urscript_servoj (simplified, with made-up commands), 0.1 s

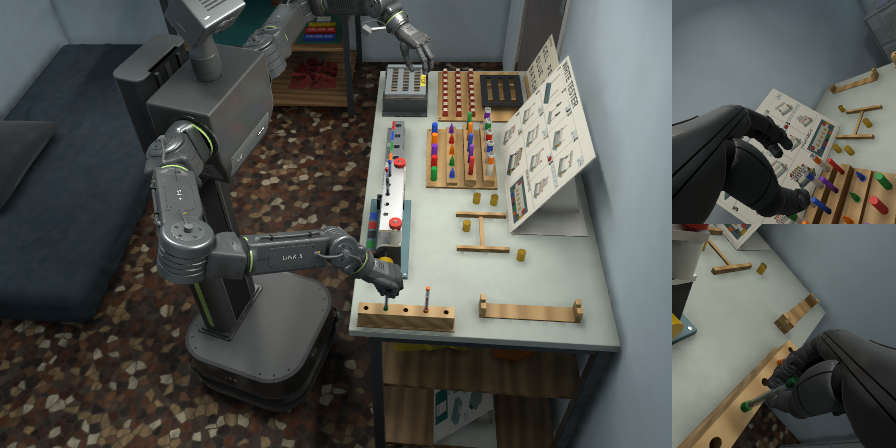R joints 106 56 -123 106 72 -36 35, 552 -220 118, 0 0 -100, 90 43 0, 0, tips 13 33 105, 20 47 106, 6 46 106, -8 34 53, -18 33 48. L joints 106 103 -90 122 101 -48 -7, 439 375 293, 31 -15 -94, -85 40 -34, 41, tips 12 -13 104, 20 -66 105, 5 -66 105, -8 -34 55, -18 -33 50. Torso joints 702. Base. Camera 831 -978 1190, -31 62 -72, 92 38 -7
right: servoj([1.8464, 0.9769, -2.1436, 1.8421, 1.2524, -0.6200, 0.6066])
right: rq_move(254)
right: set_thumb([0.013, 0.033, 0.105])
right: set_index([0.020, 0.047, 0.106])
right: set_middle([0.006, 0.046, 0.106])
right: set_ring([-0.008, 0.034, 0.053])
right: set_little([-0.018, 0.033, 0.048])
left: servoj([1.8423, 1.8009, -1.5716, 2.1288, 1.7689, -0.8364, -0.1257])
left: rq_move(126)
left: set_thumb([0.012, -0.013, 0.104])
left: set_index([0.020, -0.066, 0.105])
left: set_middle([0.005, -0.066, 0.105])
left: set_ring([-0.008, -0.034, 0.055])
left: set_little([-0.018, -0.033, 0.050])
set_torso([0.702])
set_base([0.000, 0.000, 0.0000])

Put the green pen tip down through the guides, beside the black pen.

right: servoj([1.9223, 0.9912, -2.1287, 1.8612, 1.3438, -0.6804, 0.5524])
right: rq_move(255)
right: set_thumb([0.013, 0.040, 0.103])
right: set_index([0.019, 0.042, 0.105])
right: set_middle([0.005, 0.042, 0.104])
right: set_ring([-0.008, 0.034, 0.052])
right: set_little([-0.018, 0.033, 0.046])
left: servoj([1.8429, 1.8014, -1.5708, 2.1289, 1.7696, -0.8375, -0.1259])
left: set_thumb([0.012, -0.012, 0.105])
left: set_index([0.021, -0.067, 0.105])
set_base([0.000, 0.000, -0.0001])
